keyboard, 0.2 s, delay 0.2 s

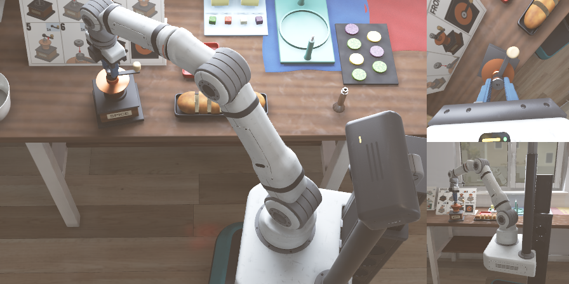R -249 1343 989, 0 100 0, 66 0 -75, 27. Base. Camera 1533, 2 87 49, 100 -2 0

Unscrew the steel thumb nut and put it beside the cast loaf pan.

> q23 x26
